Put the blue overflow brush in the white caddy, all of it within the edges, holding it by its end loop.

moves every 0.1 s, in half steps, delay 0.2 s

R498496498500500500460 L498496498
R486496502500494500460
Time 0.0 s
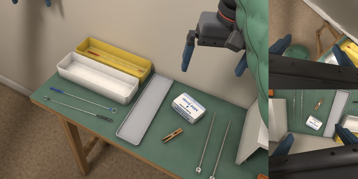C550 R547586338500600500400500508110e554584224 L413606437500600500600500492110e312601379

R468496506500486500460
R449498512500476500460
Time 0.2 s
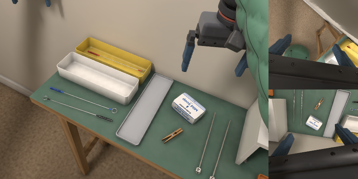C550 R546586339500600500400500506096e554584225 L413606437500600500600500492110e312601379

R436502516500468500460
R428504517500464500460
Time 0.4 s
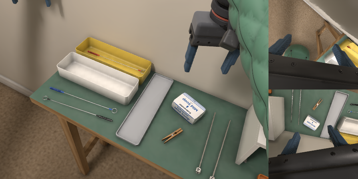C550 R541586340500600500400500498062e554584226 L413606437500600500600500492110e312601379

R428508517500464500480
R432512517500464500500
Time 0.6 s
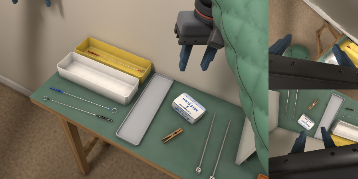C550 R533587342500600500401500484022e554583229 L413606437500600500600500492110e312601379

R430516517500462500500
R432518517500464500500
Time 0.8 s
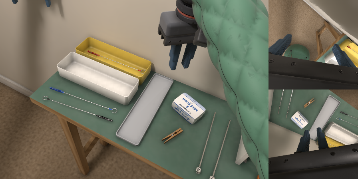C550 R526589344500600500404500470020e554582232 L413606437500600500600500492110e312601379

R432520517502464502500e500486530
R432524517502464502500
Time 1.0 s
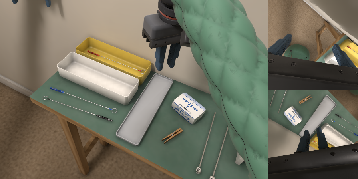C550 R519591346501600499409500457020e554580234 L413606437500600500600500492110e312601379

R434528516500464500500e498474529 Le512498500
R437534514500464500500e495472527
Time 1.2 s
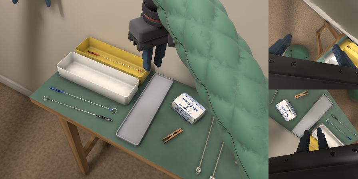C550 R511594348500600500416500445020e554579237 L413606437500600500600500492110e312601379

R430542517500458500500
R420552518500450500500
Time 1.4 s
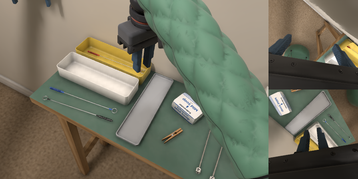C550 R507597350500600500421500439020e554578238 L413606437500600500600500492110e312601379

R422556518500450500500
R439554514500460500500
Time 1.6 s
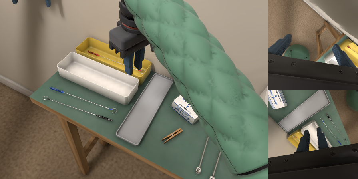C550 R499602352500600500433500426020e554574242 L413606437500600500600500492110e312601379

R455552510500464502500
R463548509500468502500
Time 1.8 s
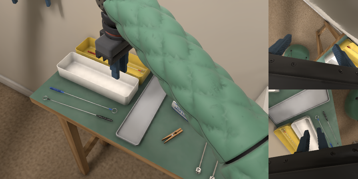C550 R492609354501600500446500416020e553572245 L413606437500600500600500492110e312601379

R470542506502474500500
R480524502502484500500e496484517
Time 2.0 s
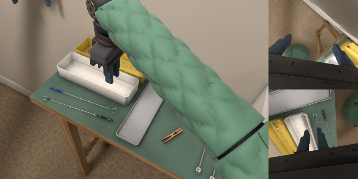C550 R488615355500600499457500410020e553571247 L414606437500600500600500492110e312601379

R490506499
R496496499500498500500
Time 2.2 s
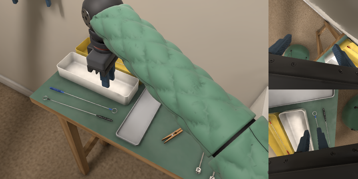C550 R486618355500600500463500407020e553570248 L414606437500600500600500492110e312601379

hold
hold
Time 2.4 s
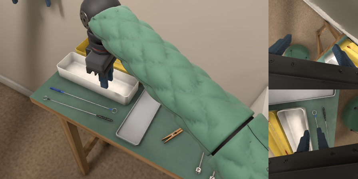C550 R486618355500600500464500407020e553569249 L413606437500600500600500492110e312601379

R499508494
R500528486
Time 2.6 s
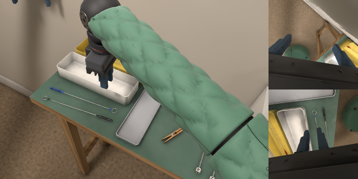C550 R486618355500600500464500407020e553569249 L413606437500600500600500492110e312601379

R500550484
R500568488
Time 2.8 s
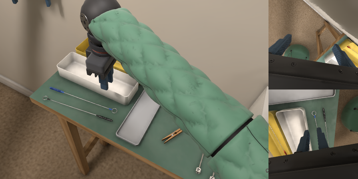C550 R486622354500600500464500407020e553571247 L413606437500600500600500492110e312601379

R499578492
R498582496500500502500
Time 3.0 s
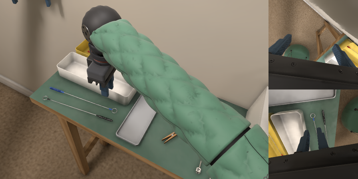C550 R486629353500600500464500407020e553573246 L413606436500600500600500492110e312601379

R498564498e499494510
R498544498e498488514
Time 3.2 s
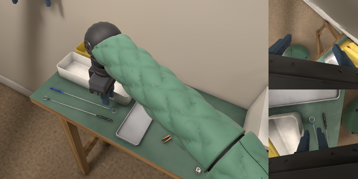C550 R486639353500600500464500407020e554575246 L413606437500600500600500492110e312601379

R498526498e498488514
R500516498e499490510
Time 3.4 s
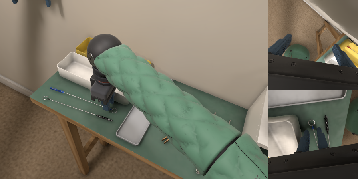C550 R486644353499600500464500407020e553574247 L413606437500600500600500492110e312601379

R500506498
hold
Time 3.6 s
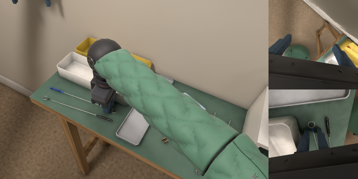C550 R486646353499600500464500407020e553573247 L413606437500600500600500492110e312601379

R498500498
hold
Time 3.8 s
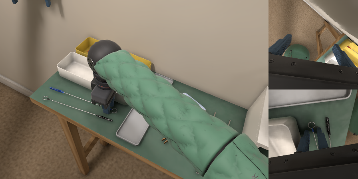C550 R486646353500600500464500407020e553573247 L413606436500600500600500492110e312601379

R498500498500500500480
hold
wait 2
